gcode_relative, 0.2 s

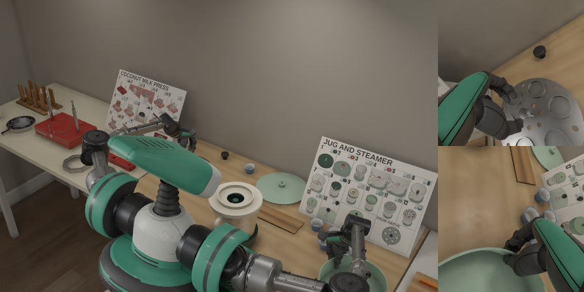R 470 -348 38, -15 -17 -97, 61 76 -23, 0, tips 15 40 123, 23 51 125, 7 52 125, -10 40 58, -21 41 53. L 656 429 75, 0 -1 -100, -99 -15 0, 37, tips 15 -21 125, 24 -72 126, 6 -73 126, -10 -40 66, -21 -39 60. Base. Camera -666 -752 1234, 67 51 -54, 60 -80 -2

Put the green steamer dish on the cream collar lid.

T1 G91 G1 X0.3 Y5.7 Z14.6
T1 M100 (little) -0.2 0.5 -0.9
T2 G91 G1 X0.0 Y0.0 Z0.0 A0.0 B0.0 C0.0 S36.5
